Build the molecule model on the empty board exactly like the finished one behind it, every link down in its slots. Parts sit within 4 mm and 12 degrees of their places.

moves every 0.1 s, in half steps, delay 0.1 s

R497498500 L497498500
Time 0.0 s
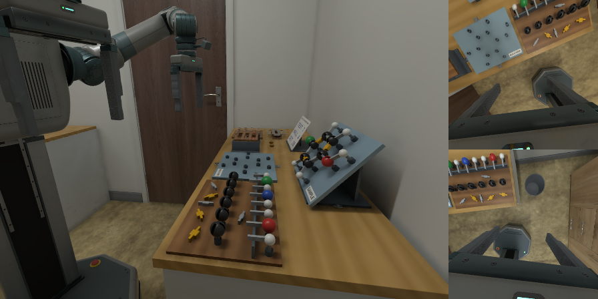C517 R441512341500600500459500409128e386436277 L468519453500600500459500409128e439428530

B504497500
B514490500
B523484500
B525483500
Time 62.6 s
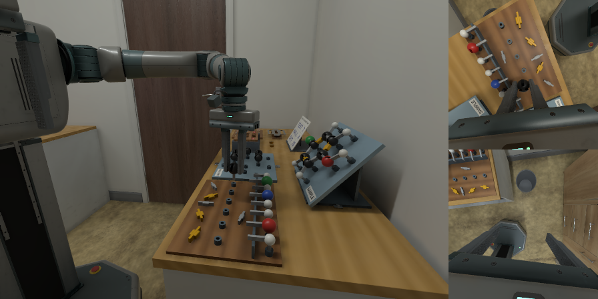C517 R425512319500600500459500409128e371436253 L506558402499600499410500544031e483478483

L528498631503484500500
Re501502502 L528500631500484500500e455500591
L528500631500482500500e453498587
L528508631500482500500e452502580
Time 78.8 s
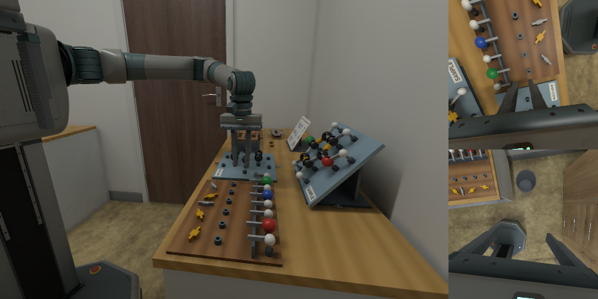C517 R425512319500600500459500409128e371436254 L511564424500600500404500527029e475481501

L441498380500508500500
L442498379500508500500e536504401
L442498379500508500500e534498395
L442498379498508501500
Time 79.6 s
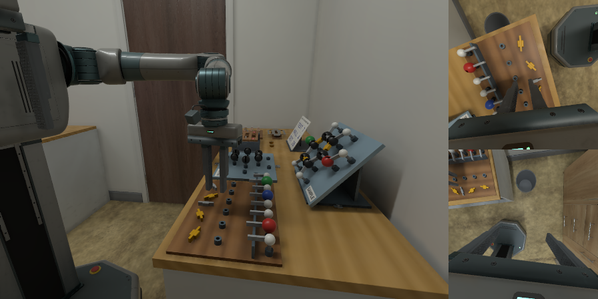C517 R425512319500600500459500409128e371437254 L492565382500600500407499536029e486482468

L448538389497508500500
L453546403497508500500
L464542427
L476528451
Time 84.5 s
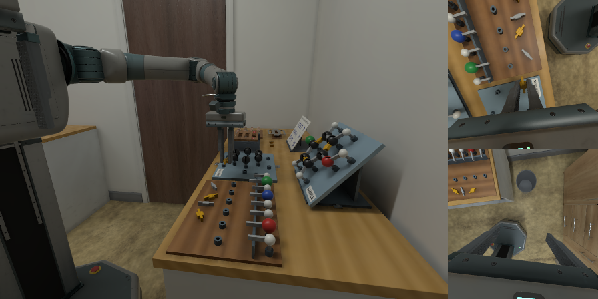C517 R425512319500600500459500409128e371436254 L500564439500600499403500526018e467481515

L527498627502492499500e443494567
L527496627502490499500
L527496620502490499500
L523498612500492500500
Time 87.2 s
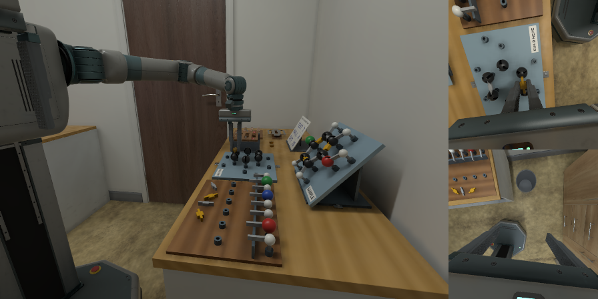C517 R425512319500600500459500409128e371436254 L510567477500600501401499516018e449482534

L497510500
L497510500
L497510500
L499510498
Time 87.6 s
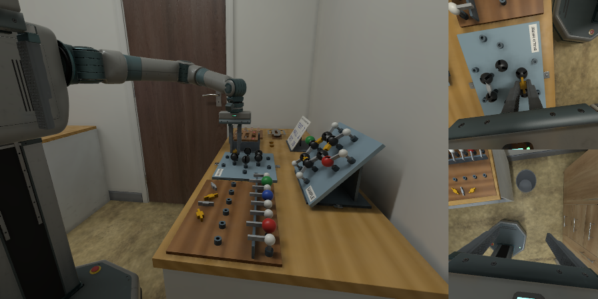C517 R425512319500600500459500409128e371436254 L509569477500600501401499516018e449482534

L499510498
L499510498
L497506500
L497502500
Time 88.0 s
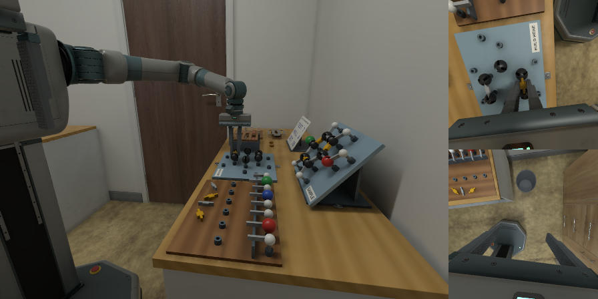C517 R425512319500600500459500409128e371436254 L509571477500600501401499516018e450483534

hold
hold
L497498500500500500510
L497498500500500500508
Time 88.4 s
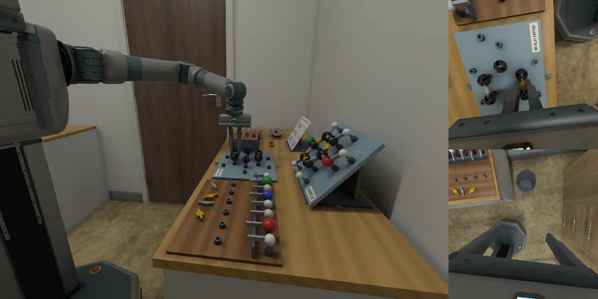C517 R425512319500600500459500409128e371436254 L509572477500600501401499516020e450483534

L499494498
L499482498
L499466498
L496458491
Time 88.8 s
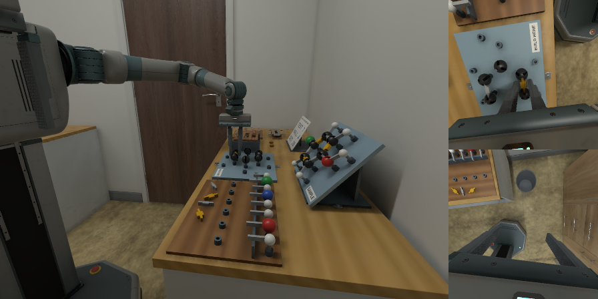C517 R425512319500600500459500409128e371436254 L510571477500600501401499516026e450483534

L492458479500498500500
L483472450500494500500e521488484
L477484422500490500500
L470494395500486500500
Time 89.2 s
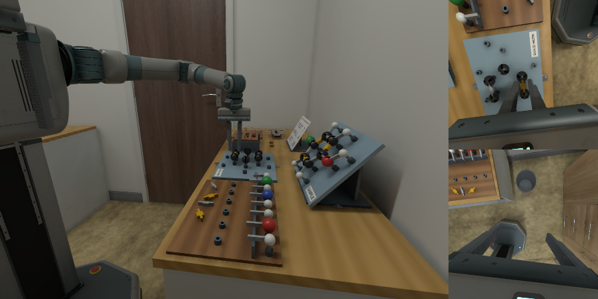C517 R425512319500600500459500409128e371436254 L508565472500600501401500514026e450481533

L466498381500484500500
L463498373498482501500
L462498371497482500503e562502432
L462498371497482500500e564498422
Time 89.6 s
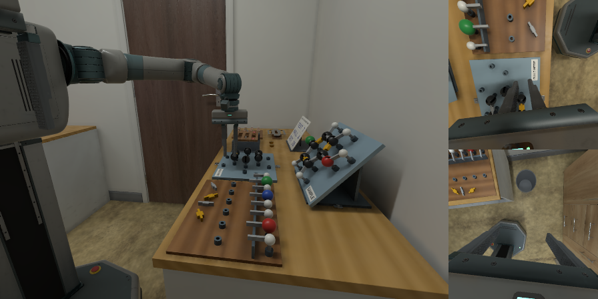C517 R425512319500600500459500409128e371436254 L503565452500600501400500504027e459481525

L462496371499482498500
L462496371500484500500
L463496370500484500500
L463498370498482501500
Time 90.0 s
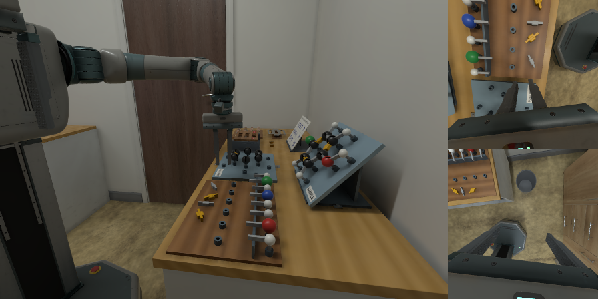C517 R425512319500600500459500409128e371436254 L496564430500600501400500494029e469481511

L463498373498482501500e554502395
L463498373497482500500e549504389
Re503506498 L463500373497484500500e546502384
L462512371497484500500
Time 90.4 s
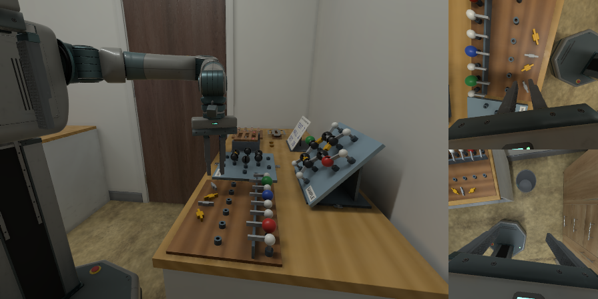C517 R425512319500600500459500409128e371436254 L490564408500600500401500483029e479482493

L463524373500482500500
L467536382500482500500
L470546395500484500500
L476542423497488500500
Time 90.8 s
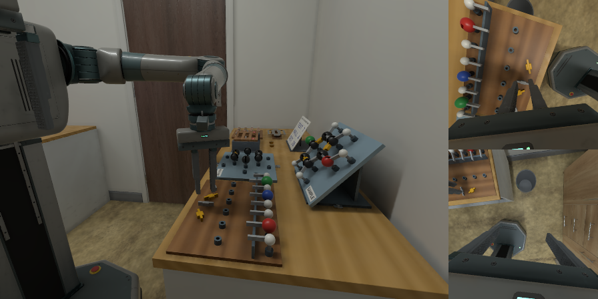C517 R425512319500600500459500409128e371437253 L484569387500600501404500473029e485485472

L483530448497492500500
L491514474
L494506489499498498500
L499500498
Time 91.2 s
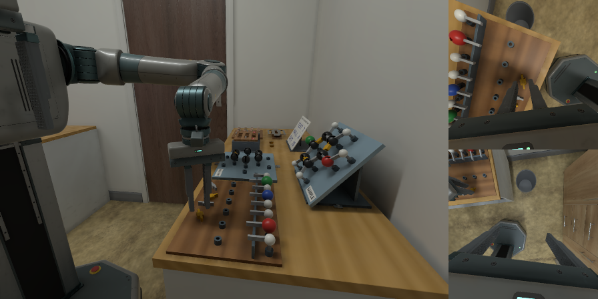C517 R425512319500600500459500409128e371437253 L482574378500600500405500468029e486489461

hold
hold
L498498501
hold
L498500504
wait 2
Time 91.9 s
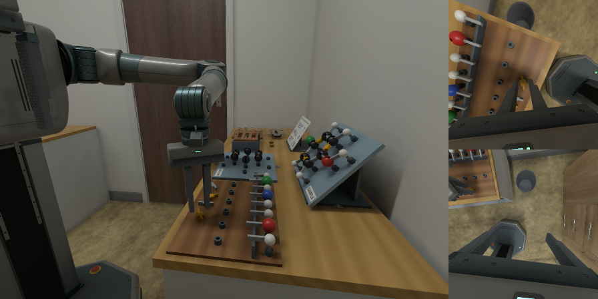C517 R425512319500600500459500409128e371437253 L482574377500600500405500468029e486490461

L500498503
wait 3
L498504501e500500497
L498512501e500502497
L498522501
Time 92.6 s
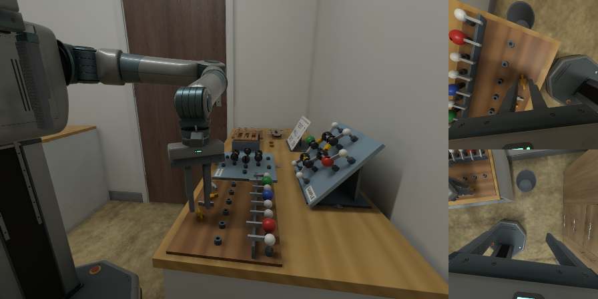C517 R425512319500600500459500409128e371437253 L482575378500600500405500468029e486490461

L498528501
L498528501
L497520500
L499510498
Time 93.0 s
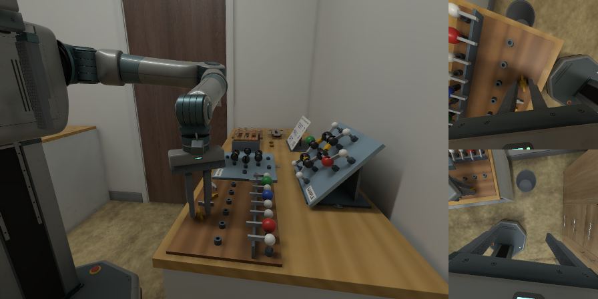C517 R425512319500600500459500409128e371437253 L482579378500600500405500468029e486492461

hold
hold
hold
L498498501500500500485
hold
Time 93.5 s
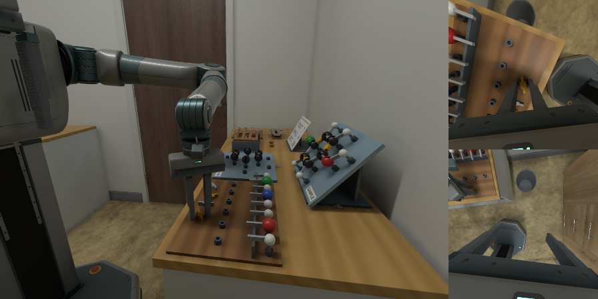C517 R425512319500600500459500409128e371437253 L482581378500600500405500468029e486492460

hold
hold
L500490503500500500496
L500474503
L505450514500498500500
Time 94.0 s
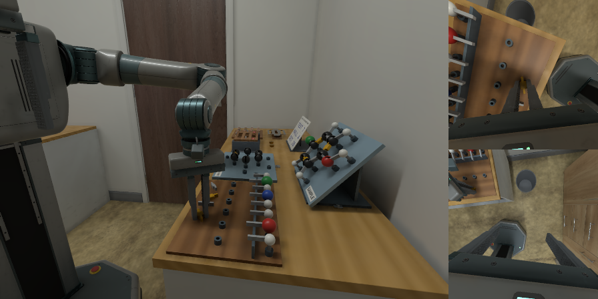C517 R425512319500600500459500409128e371437253 L482581378500600500405500468018e486492460

L512428533500496500500
L524420562500490500500
L538430591500486500500e488454594
L546450613500484500500
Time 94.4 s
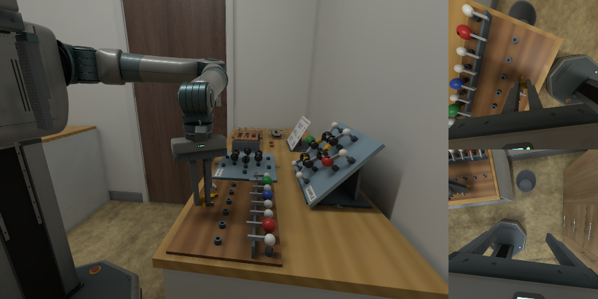C517 R425512319500600500459500409128e371437253 L484570382500600500406500466018e486487466

L552474623500482500500
L551490626501482502500
L553496625500482500500
L553498625500482500500e460498597
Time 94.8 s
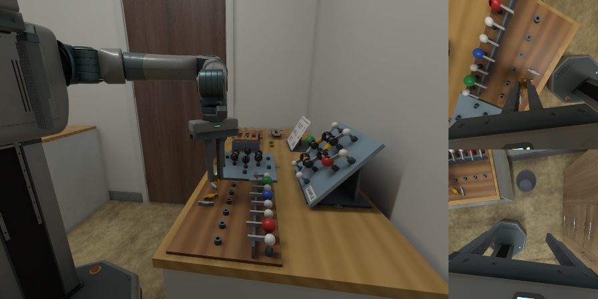C517 R425512319500600500459500409128e371437253 L493564402500600499410500457018e482482486

L553498625502482499500e458496591
L553498625502482499500e458492584
L553498625502482499500
L552498623500482500500
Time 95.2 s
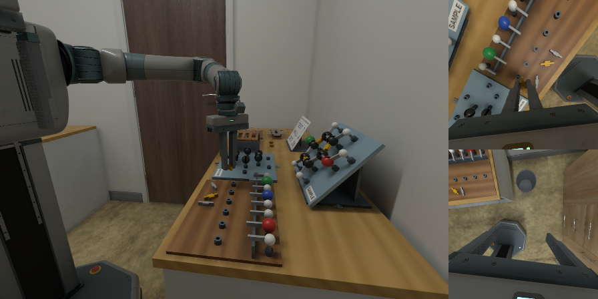C517 R425512319500600500459500409128e371437253 L503564424500600499415500447018e474482503

L552498623500482500500
L552498623502482499500
L553498625502482499500e461496551
L553496625502482499500
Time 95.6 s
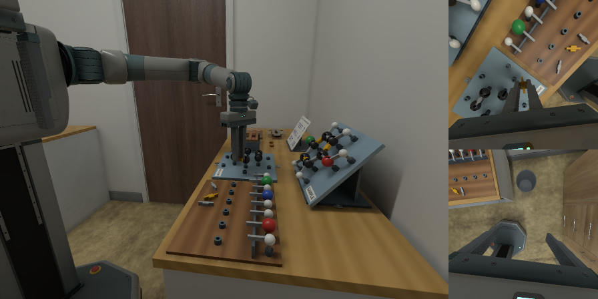C517 R425512319500600500459500409128e371437253 L512564445500600499421499438018e466482516

L553496625502482499500
L551498622502482499500
L551498619502480499500
L545500608502482499500
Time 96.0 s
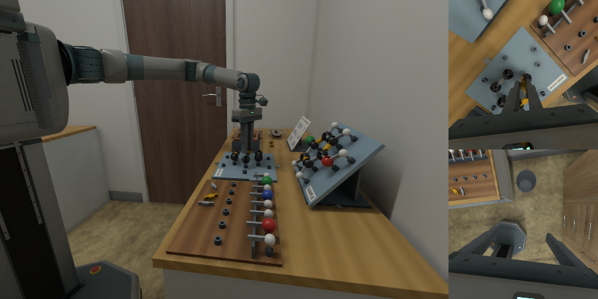C517 R425512319500600500459500409128e371437253 L522564467500600499428499430018e460482524

L537502590502484499500
L524504562502488499500
L513504535
L505504516
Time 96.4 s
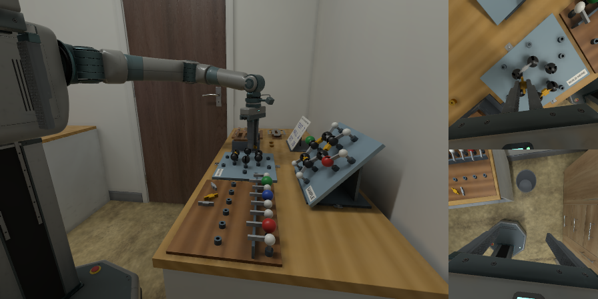C517 R425512319500600500459500409128e371437253 L529565483500600499436499423018e457482527

hold
hold
hold
hold
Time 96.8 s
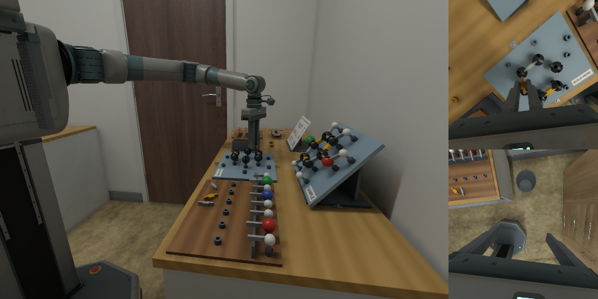C517 R425512319500600500459500409128e371437253 L530566485500600500437500423018e457483527

hold
L499496498
L498496497
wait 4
L499498498
L499502498
L497506500
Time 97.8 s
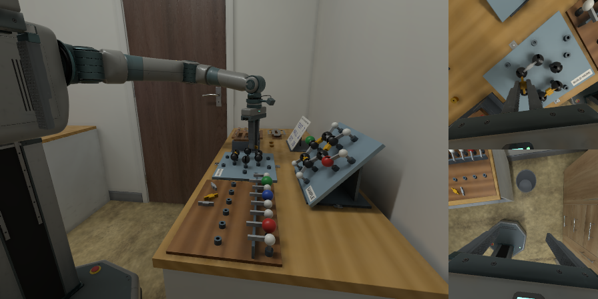C517 R425512319500600500459500409128e371437253 L530566485500600500437500423018e457483527

L497508500
L497508500e510494493
L497510500e507500492
L499508498e507502492
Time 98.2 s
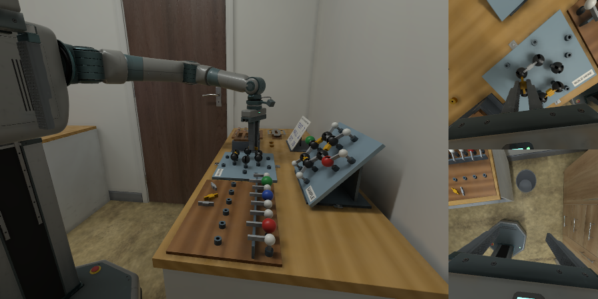C517 R425512319500600500459500409128e371437253 L530568485500600500437500423018e457483527

L497510500e508502494
L499510498e507502492
L497510500
L497508500
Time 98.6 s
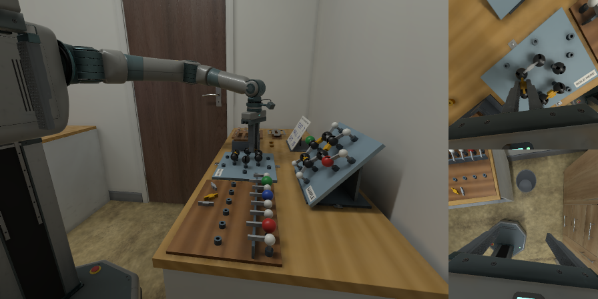C517 R425512319500600500459500409128e371437253 L530570485500600500437500423018e458483526

L497510500
hold
hold
hold
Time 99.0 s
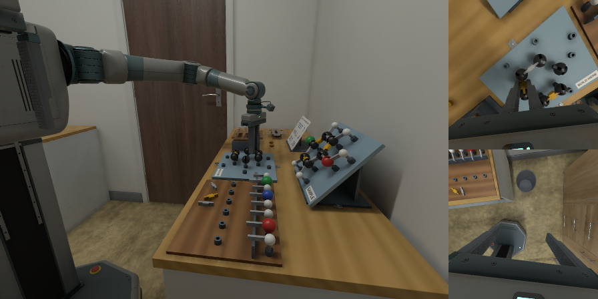C517 R425512319500600500459500409128e371437253 L530572485500600500437500423018e458483526

hold
L497498500501500502510
L497498500501500502508
hold
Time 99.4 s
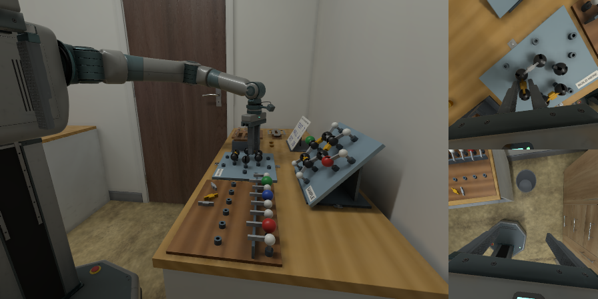C517 R425512319500600500459500409128e371437253 L530572485500600500437500423028e458484526

L497496500
L497488500
L497474500
L496462498
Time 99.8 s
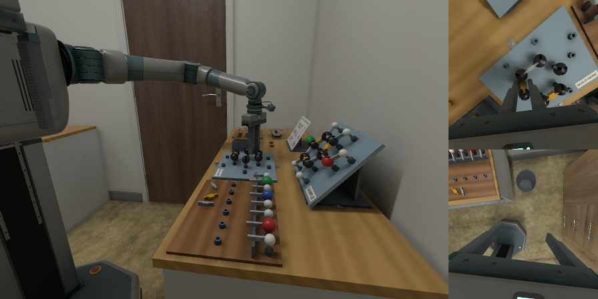C517 R425512319500600500459500409128e371437253 L530571485499600500437500423026e458483525

L495456494
L488462477499496498500
L475476453500492500500
L461490424500488500500
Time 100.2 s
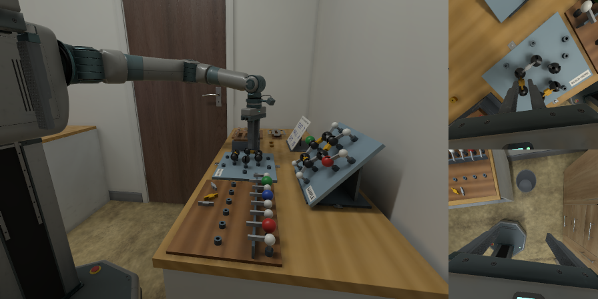C517 R425512319500600500459500409128e371437253 L529565483500600500438500422026e457482526

L450496400500484500500
L443498383500482500496e525498474
L439498378500480500500e533496463
L438496377500480500497
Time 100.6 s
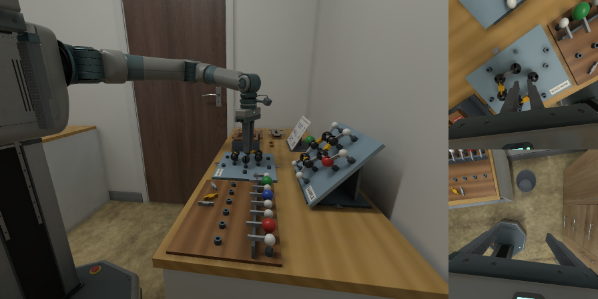C517 R425512319500600500459500409128e371437253 L521565466500600500445500416022e459482524

L437496375498480501500
L438498377498480501500
L438498377498478501500
L440498375500478500500e549498431
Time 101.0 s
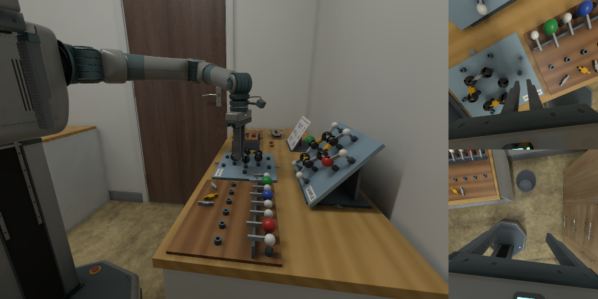C517 R425512319500600500459500409128e371437253 L511565445500600500456500410019e465482517

L437498375500480500500
L437496375500480500500
L438496377498480501500
L438504377498480501500
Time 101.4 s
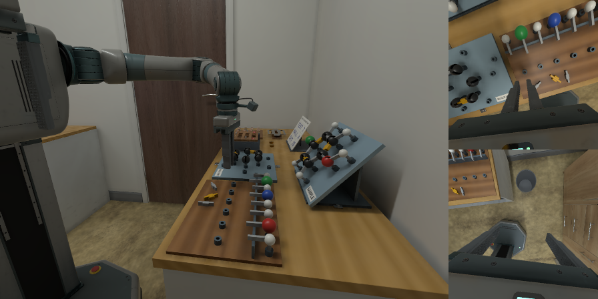C517 R425512319500600500459500409128e371437254 L500564423500600501468501405019e474482505

L440516375498480501500e546514394
L442532381498480501500e540522393
L446544393500480500500e534526398
L456546413500482500500
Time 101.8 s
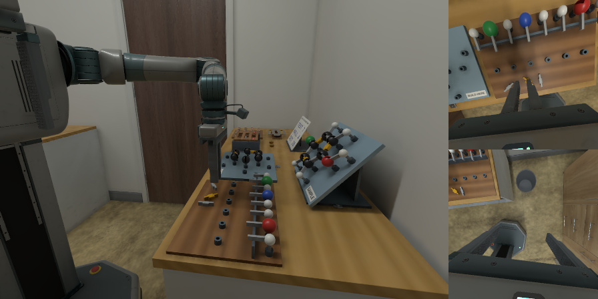C517 R425512319500600500459500409128e371437254 L490568402500600501479501402019e481484487

L468536437499488498500
L480522463497492500500
hold
L496502495
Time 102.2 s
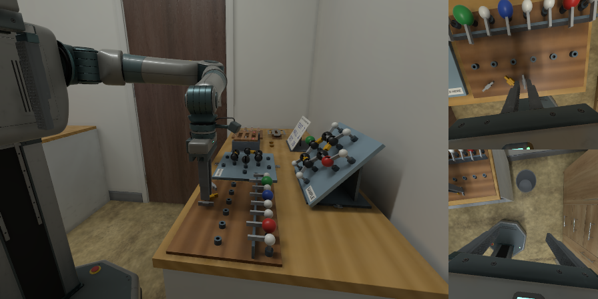C517 R425512319500600500459500409128e371437254 L485574392500600501487501401019e484488475

hold
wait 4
L500498503
hold
hold
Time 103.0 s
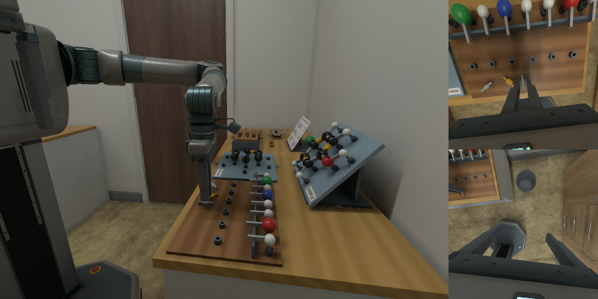C517 R425512319500600500459500409128e371437253 L485574392500600500487500401019e484489475

hold
L498506501
L498514501
L498524501
L498528501
